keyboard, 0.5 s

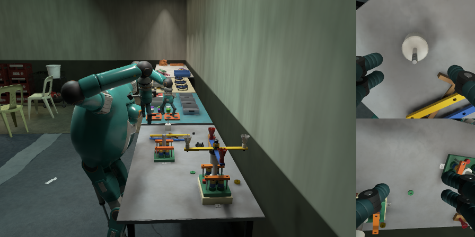R -139 368 1224, 2 98 21, -28 -20 94, 60, tips 0 -39 145, 12 37 147, -12 38 146. L -72 574 2015, 0 100 1, 85 1 -53, 74, tips 0 46 146, 12 -45 146, -12 -45 146. Base. Camera 1506, 0 29 96, 100 -1 0

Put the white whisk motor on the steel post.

L> f59 x16 thumb 0 -9 0 index 0 10 0 middle 0 9 0
